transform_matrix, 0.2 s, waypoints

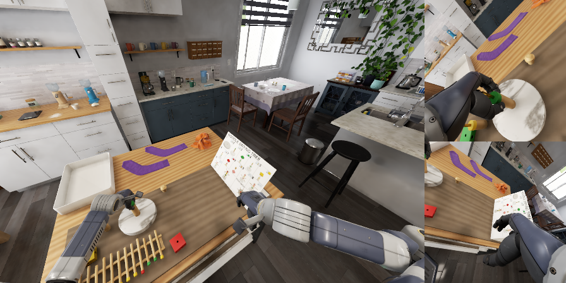R 363 -121 1192, 0 0 -100, 97 26 0, 70, tips 15 5 125, 24 90 126, 6 89 125, -10 40 66, -22 39 60. L 498 414 1010, 0 0 -100, -93 -38 0, 20, tips 21 -29 124, 24 -64 125, 5 -63 125, -10 -41 63, -21 -39 57. Base. Head 0 37. Camera 119 0 1707, 80 0 -61, 0 -100 0
right matrix: -0.261 0.965 -0.001 0.363 0.965 0.261 0.000 -0.121 0.000 -0.001 -1.000 1.192; gripper: 0.070; thumb: 0.015 0.005 0.125; index: 0.024 0.090 0.126; middle: 0.006 0.089 0.125; ring: -0.010 0.040 0.066; little: -0.022 0.039 0.060
left matrix: 0.379 -0.925 -0.002 0.498 -0.925 -0.379 0.004 0.414 -0.004 0.000 -1.000 1.010; gripper: 0.020; thumb: 0.021 -0.029 0.124; index: 0.024 -0.064 0.125; middle: 0.005 -0.063 0.125; ring: -0.010 -0.041 0.063; little: -0.021 -0.039 0.057
base: 0.000 0.000 0.000
head: 0.001 0.650

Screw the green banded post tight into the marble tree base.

right matrix: -0.261 0.965 -0.001 0.364 0.965 0.261 -0.001 -0.121 -0.001 -0.002 -1.000 1.192; index: 0.024 0.090 0.125; middle: 0.006 0.088 0.125; little: -0.021 0.039 0.060
left matrix: 0.151 -0.989 0.003 0.499 -0.989 -0.151 0.002 0.414 -0.002 -0.003 -1.000 1.011; gripper: 0.005; thumb: 0.018 -0.061 0.111; index: 0.021 -0.048 0.120; middle: 0.005 -0.047 0.118; ring: -0.010 -0.041 0.061; little: -0.020 -0.040 0.054
head: 0.002 0.650
